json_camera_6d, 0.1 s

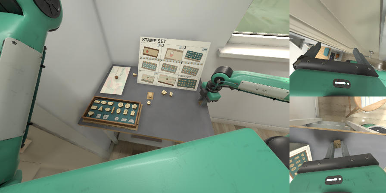R 354 33 639, 0 61 79, 10 79 -61, 22. L -329 -168 -149, -66 75 8, 1 -11 99, 110. Base. Head -12 52. Camera 547, 0 -61 -79
{"right": {"position": [0.354, 0.033, 0.639], "rotation": [0.995, -0.083, 0.060, 0.102, 0.787, -0.609], "gripper": 0.022}, "left": {"position": [-0.329, -0.168, -0.149], "rotation": [-0.752, -0.656, -0.067, 0.005, -0.108, 0.994], "gripper": 0.110}, "base": [0.000, 0.000, 0.000], "head": [-0.215, 0.908]}

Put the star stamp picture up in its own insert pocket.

{"right": {"position": [0.352, 0.031, 0.638], "rotation": [0.994, -0.086, 0.063, 0.107, 0.786, -0.609], "gripper": 0.018}, "left": {"position": [-0.330, -0.168, -0.148], "rotation": [-0.752, -0.655, -0.067, 0.006, -0.108, 0.994], "gripper": 0.110}, "base": [0.000, 0.000, 0.000], "head": [-0.215, 0.908]}
